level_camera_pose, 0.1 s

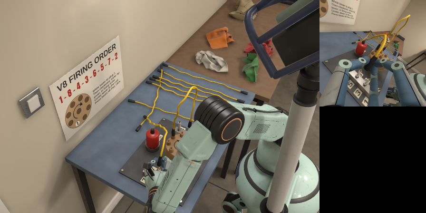R 14 890 650, 7 22 97, 100 5 -8, 7, tips 0 -16 146, 5 8 142, -6 7 141. Base. Camera 1904, 1 69 73, 100 -1 0
R503722413507522597600505492007t500500500i500500500m500500500 B500500500

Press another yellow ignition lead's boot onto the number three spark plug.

R510729410513506599599498487004t500526483i486482487m511486490
